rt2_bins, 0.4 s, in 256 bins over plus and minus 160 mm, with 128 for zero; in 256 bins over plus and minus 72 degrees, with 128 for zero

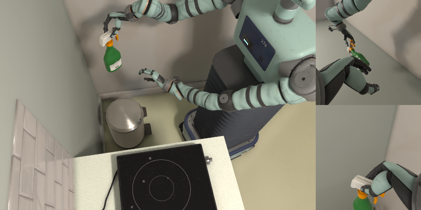R 576 -312 1119, 61 27 -75, 41 -91 0, 18, tips 10 24 104, 13 55 105, 3 55 105. L 459 -247 826, 63 -63 -45, -32 32 -89, 39, tips 12 -14 104, 17 -66 105, 4 -65 105. Camera 722 451 1976, -20 -40 -89, -91 41 2

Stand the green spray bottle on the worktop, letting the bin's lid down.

0 124 200 155 129 126 152 247 129 128 127 128 127 128 128 128 128 128 128 128 128 128 128 130 128 128 128 128 128 128 128 128 128
